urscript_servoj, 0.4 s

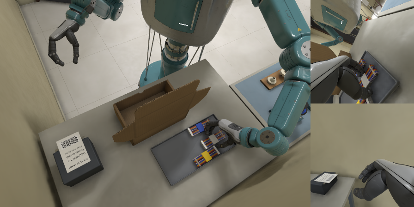R joints 24 13 -5 124 7 -76 66, 574 -212 177, 53 51 -67, 76 -63 12, 28, tips 15 25 124, 21 68 125, 4 69 125. L joints 77 53 -87 55 129 -80 -139, 514 369 21, 28 -18 -94, 54 84 0, 45, tips 15 -17 124, 21 -77 125, 4 -78 125. Torso joints 277. Base. Camera 849 235 742, -44 -16 -88, -47 88 7
servoj([0.4274, 0.2311, -0.0944, 2.1614, 0.1208, -1.3228, 1.1564]) # right
rq_move(180) # right
set_thumb([0.015, 0.025, 0.124]) # right
set_index([0.021, 0.068, 0.125]) # right
set_middle([0.004, 0.069, 0.125]) # right
servoj([1.3448, 0.9276, -1.5155, 0.9571, 2.2547, -1.4022, -2.4182]) # left
rq_move(134) # left
set_thumb([0.015, -0.017, 0.124]) # left
set_index([0.021, -0.077, 0.125]) # left
set_middle([0.004, -0.078, 0.125]) # left
set_torso([0.277])
set_base([0.000, 0.000, 0.0000])

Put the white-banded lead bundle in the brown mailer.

rq_move(179) # right
servoj([1.3438, 0.9274, -1.5164, 0.9576, 2.2523, -1.3996, -2.4182]) # left
rq_move(194) # left
set_thumb([0.016, -0.036, 0.121]) # left
set_index([0.021, -0.063, 0.123]) # left
set_middle([0.004, -0.069, 0.124]) # left
